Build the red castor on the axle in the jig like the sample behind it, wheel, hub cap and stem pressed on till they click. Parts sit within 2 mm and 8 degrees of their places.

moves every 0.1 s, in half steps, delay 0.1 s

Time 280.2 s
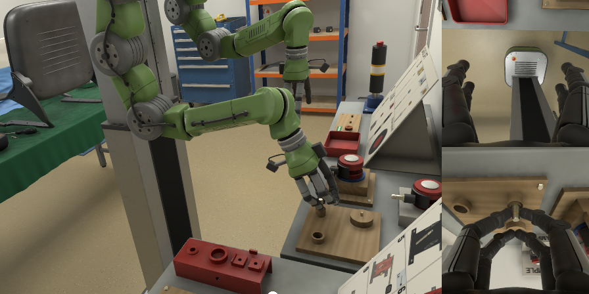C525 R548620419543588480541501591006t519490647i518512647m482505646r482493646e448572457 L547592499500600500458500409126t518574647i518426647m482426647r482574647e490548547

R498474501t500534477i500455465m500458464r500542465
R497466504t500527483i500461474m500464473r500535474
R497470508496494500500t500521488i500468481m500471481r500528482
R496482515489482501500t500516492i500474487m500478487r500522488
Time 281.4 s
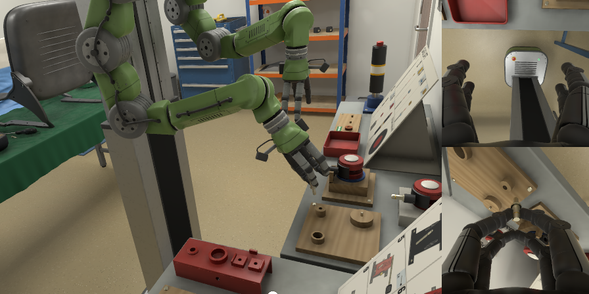C525 R545612433554580475477543587004t519492646i518512646m482503645r482494645e435570458 L547592499500600500458500409126t518574647i518426647m482426647r482574647e490548547

R491508537452446507500
R490508536452446507500m500457461
R492508535452448507500
R493508532451448508500
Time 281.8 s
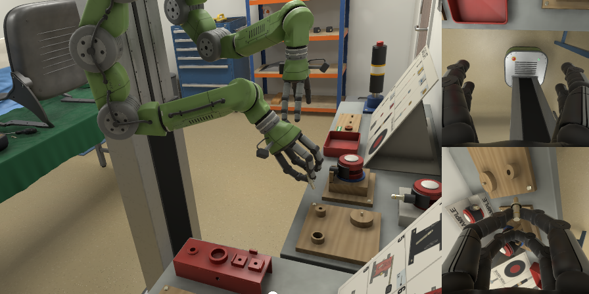C525 R544613441561574471445566551003t519493646i518511646m482503645r482494645e429569455 L547592499500600500458500409126t518574647i518426647m482426647r482574647e490548547

R494510529449450509500
R495512527447452509500
R496514524445454510500
R495514522445454510500
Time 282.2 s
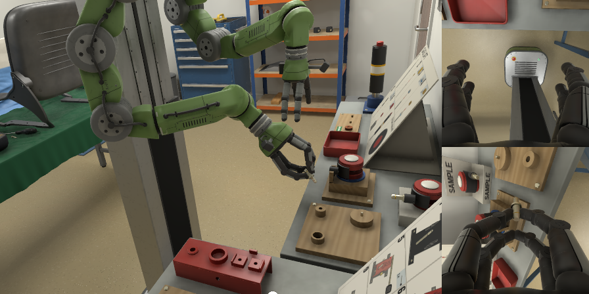C525 R543615447567567468430571500003t519493646i518511646m482503645r482494645e426568451 L547592499500600500458500409126t518574647i518426647m482426647r482574647e490548547

R497512521445454510500
R500512518445456510500
R502512514443458511500
R503514512442460512500
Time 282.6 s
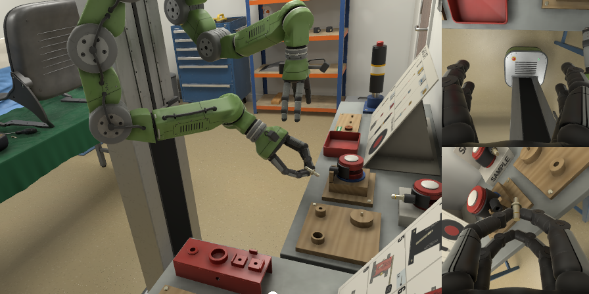C525 R543618451573559466433555450003t519493646i518511646m482503645r482494645e425568448 L547592499500600500458500409126t518574647i518426647m482426647r482574647e490548547

R503514512442462512500
R502512510442464512500
R503510507450470510500
R503508507464478508500
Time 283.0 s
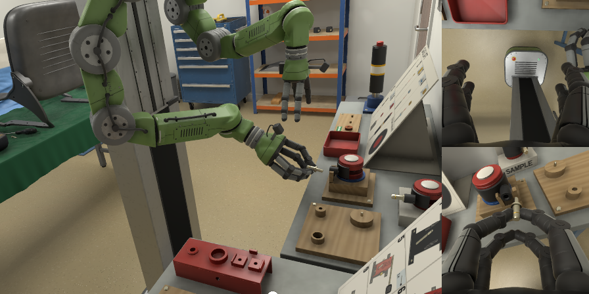C525 R544620454578550464449519416003t519493646i518511646m482503645r482494645e427569446 L547592499500600500458500409126t518574647i518426647m482426647r482574647e490548547

R501504506478486504500
Rt500532478i500455465m500459465r500541466
R500498500498498501500t500526483i500461473m500465473r500536474
Rt500521488i500468481m500472481r500528482
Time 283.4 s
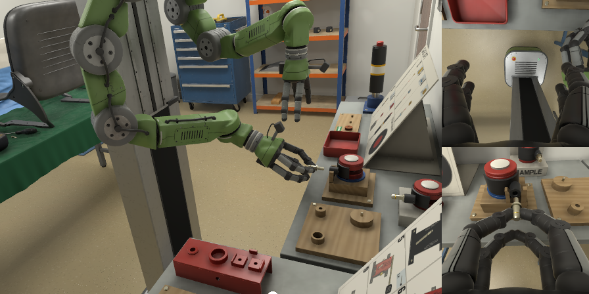C525 R545621455581546463458500409003t519493646i518511646m482503645r482494645e428569446 L547592499500600500458500409126t518574647i518426647m482426647r482574647e490548547

Rt500516492i500474487m500478487r500522488
R498500501
R503502501498502496500
R511508499495506489500
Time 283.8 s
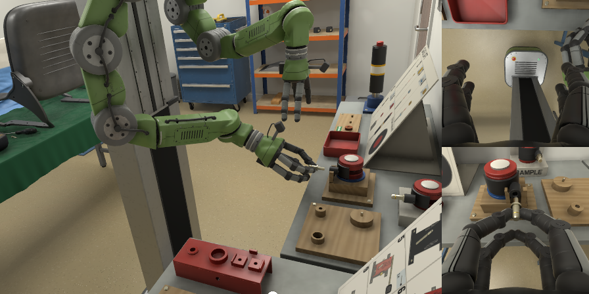C525 R545621455581547464459500409004t519491646i518512646m482504645r482494646e428569446 L547592499500600500458500409126t518574647i518426647m482426647r482574647e490548547

R520508495495506489500
R523504492
R522500490499500498500
R522500490499500498500
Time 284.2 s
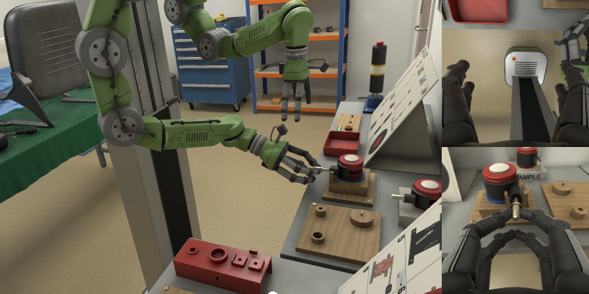C525 R548622453582541460456500410004t519491646i518512646m482504645r482494646e432571448 L547592499500600500458500409126t518574647i518426647m482426647r482574647e490548547

R516500492t500509496i500486494m500488494r500512494
R507498497t500499500i500499500m500499500r500501500
Ri500501500m500501500r500499500
Rt500499500i500501500m500501500r500499500
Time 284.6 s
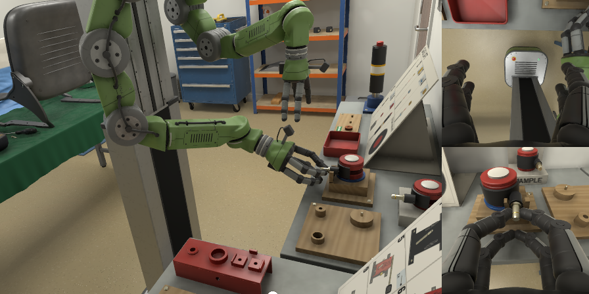C525 R552623452582540460456500410006t519490647i518512646m482505646r482493646e433571449 L547592499500600500458500409126t518574647i518426647m482426647r482574647e490548547

Rt500499499i500502499m500501499r500499499
Rt500498499i500502499m500502499r500498499
Rt500494500i500506500m500509500r500493500
Rt500495501i500505501m500509501
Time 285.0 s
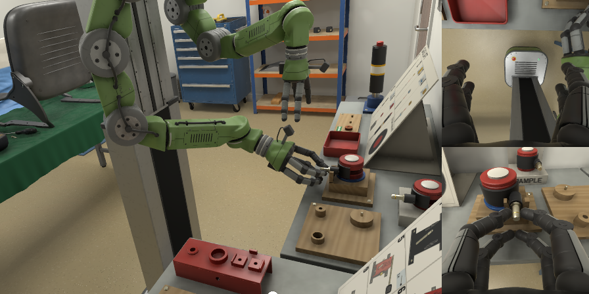C525 R552623452582540460456500410011t519488646i518515646m482507645r482491646e433571450 L547592499500600500458500409126t518574647i518426647m482426647r482574647e490548547

Ri500502500
Ri500498500m500504501r500497501
R493498503
R479498508
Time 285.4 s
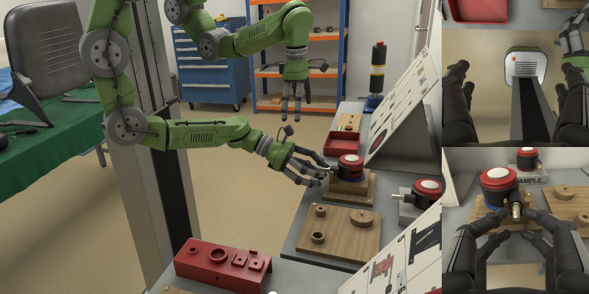C525 R552622452582540460456500410019t519483647i518518646m482515646r482484646e433571450 L547592499500600500458500409126t518574647i518426647m482426647r482574647e490548547

R471498509t500506499i500496500m500495500r500505500
R473498508i500496500
R481498507t500505500i500496500m500495500r500505500
R491498504t500504500i500496500m500495500r500505500
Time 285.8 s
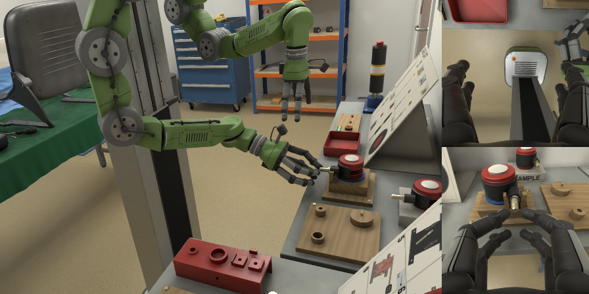C525 R547622453582541460456500410011t519488646i518514646m482513647r482487647e431571447 L547592499500600500458500409126t518574647i518426647m482426647r482574647e490548547

R502500499t500504500i500496500m500495500r500505500
R510500493t500505500i500496500m500495500r500505500
R515500491t500504500i500495500m500495500r500505500
R515500491t500503500i500495500
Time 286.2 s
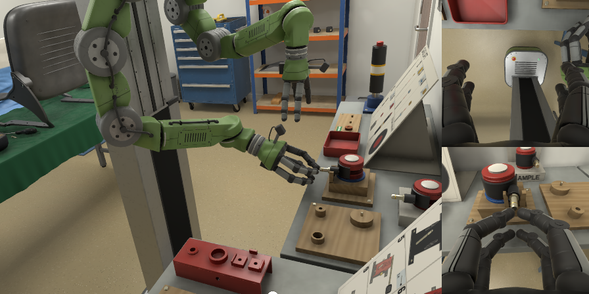C525 R547622453582541460456500410001t519493646i518510646m482507647r482492647e431570447 L547592499500600500458500409126t518574647i518426647m482426647r482574647e490548547

R514500491i500498500
Rt500504498i500491496m500490495r500510495
R507502497t500503498i500493496m500492495r500509495
R499502498t500497500i500499498m500499498r500501498
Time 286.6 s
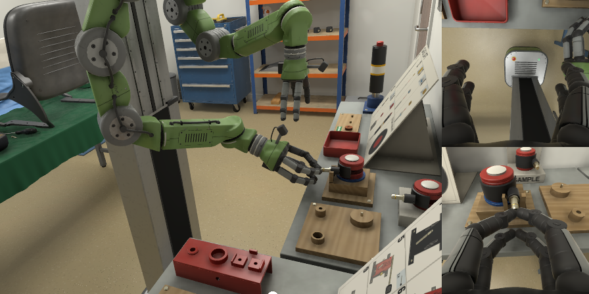C525 R548622452582540460456500410000t518496646i518509647m482506647r482494647e431571448 L546592499500600500458500409126t518574647i518426647m482426647r482574647e490548547

R496500500t500491501i500505500m500507500r500493500
Rt500489501i500508501m500510500r500490500
R504498498t501496501i500502501m500503500r500497500
R514498496
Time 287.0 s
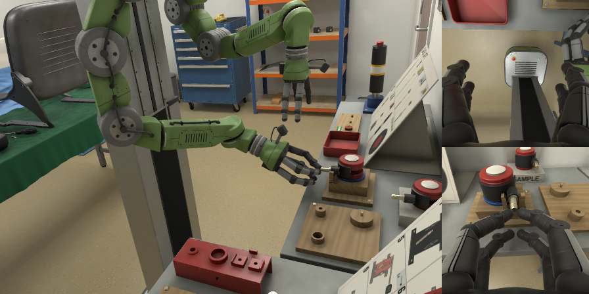C525 R548622452582540460456500410008t518488646i518512646m482511646r482489646e431570447 L547592499500600500458500409126t518574647i518426647m482426647r482574647e490548547

R515498495t500503500r500502500
R509498496
R499500498t500503499i500494498m500496499r500504499
R493500503t500507497i500488495m500491496r500510496
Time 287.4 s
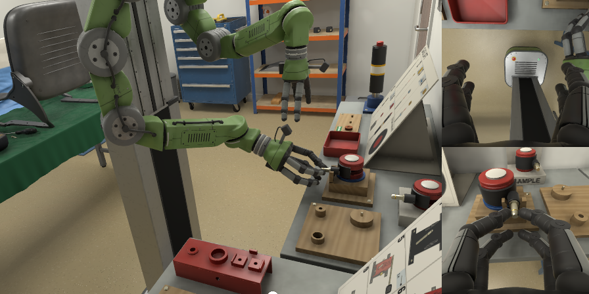C525 R551622451582540460456500410009t518487647i518512647m482511646r482489646e432571449 L547592499500600500458500409126t518574647i518426647m482426647r482574647e490548547

R491500504t500509496i500486494m500489495r500512495
Rt500508497i500490496m500494497r500507497
Rt500506497i500492496m500496498r500504498
Rt500506498i500493497m500497499r500503499
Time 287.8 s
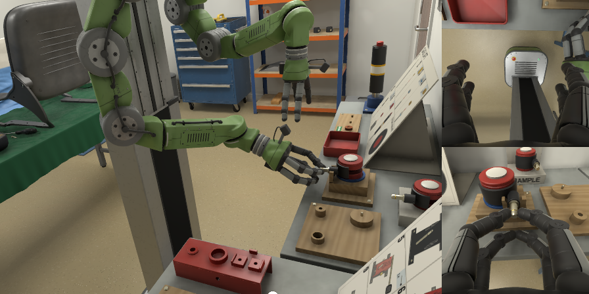C525 R550622452582540460456500410006t518488647i518510646m482506644r482494645e432571448 L547592499500600500458500409126t518574647i518426647m482426647r482574647e490548547

Rt500505498m500498499r500502499
Rt500503499i500497499m500499500r500501500
R498498501t500501500i500499500m500499500r500501500
Rt500499500i500501500m500501500r500499500
Rt500498500i500501500m500501500r500499500
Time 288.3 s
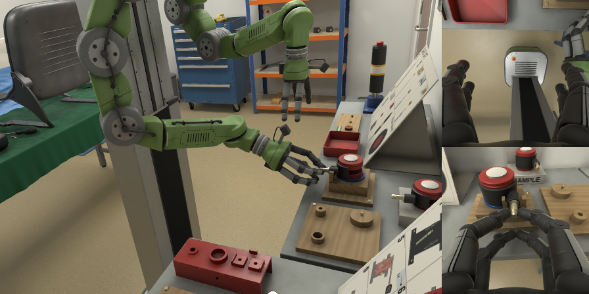C525 R550622452582541460456500410009t518487647i518511647m482507645r482493645e432571448 L547592499500600500458500409126t518574647i518426647m482426647r482574647e490548547

R488494508t500500499i500500499m500500499r500500499
R467490515m500500499r500500499
R449476524t500495500i500507500m500507500r500492500
R438460527t500488500i500513500m500515501r500485501
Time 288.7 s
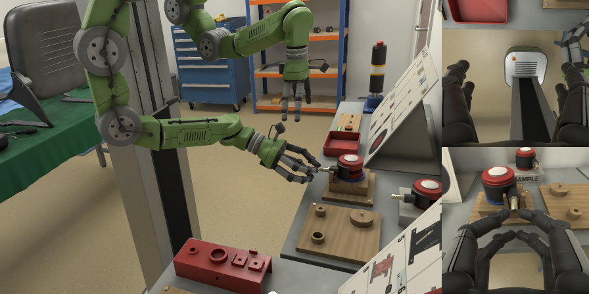C525 R545620454582541460456500410010t518486646i518512646m482508644r482492644e430570446 L547592499500600500458500409126t518574647i518426647m482426647r482574647e490548547

R440452528500500500500t500484500i500517500m500520502r500480502
R448458522t500487500i500515500m500518502r500482502
R467470515t500492500r500488501
R486486507i500505500
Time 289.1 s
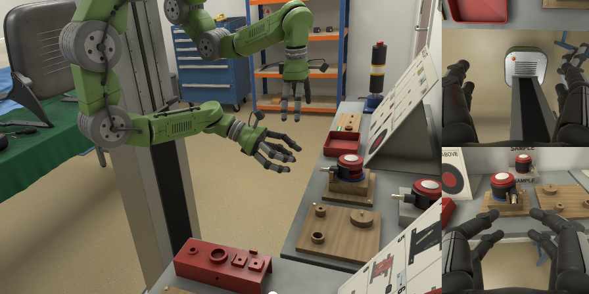C525 R533612459582541460456500410045t518469647i518530646m482529646r482472647e426566436 L547592499500600500458500409126t518574647i518426647m482426647r482574647e490548547

R497494504m500503500r500497500
hold
hold
hold
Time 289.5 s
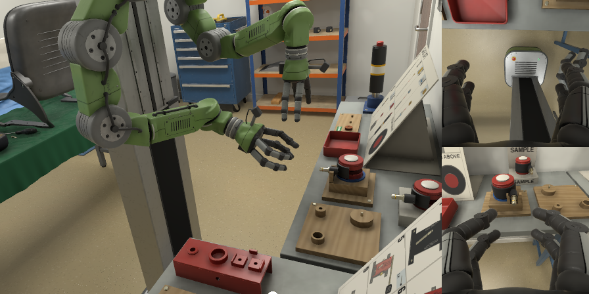C525 R533610460582541460456500410050t518467647i518533646m482533647r482468647e426566434 L547592499500600500458500409126t518574647i518426647m482426647r482574647e490548547

hold
R501500502
hold
hold
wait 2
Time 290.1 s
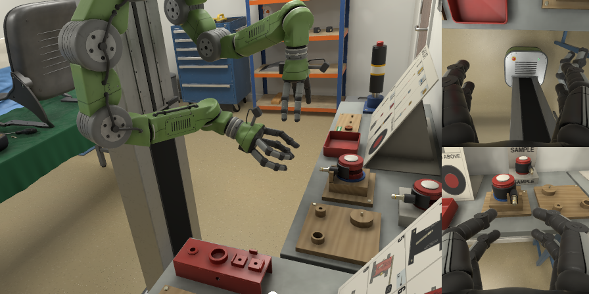C525 R533611460582541460456500410050t518467647i518533646m482533647r482467647e427566435 L547592499500600500458500409126t518574647i518426647m482426647r482574647e490548547

hold
hold
hold
hold
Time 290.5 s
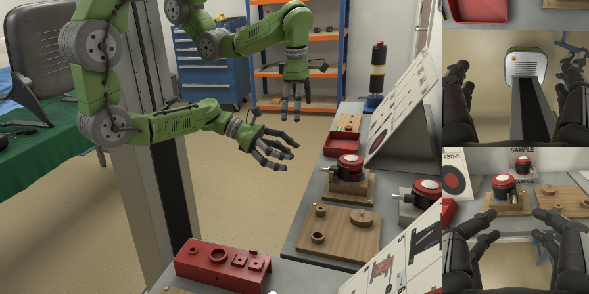C525 R533611460582541460456500410050t518467647i518533646m482533647r482467647e427566435 L547592499500600500458500409126t518574647i518426647m482426647r482574647e490548547

hold
hold
hold
hold
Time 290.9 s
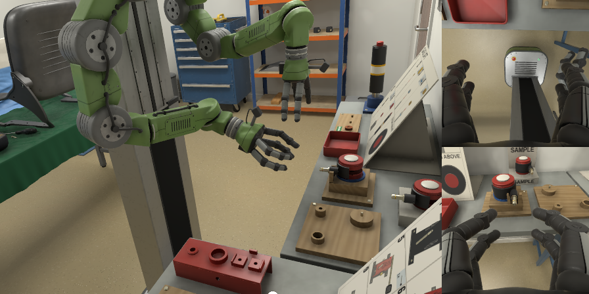C525 R533611460582541460456500410050t518467647i518533646m482533647r482467647e427566435 L547592499500600500458500409126t518574647i518426647m482426647r482574647e490548547

done
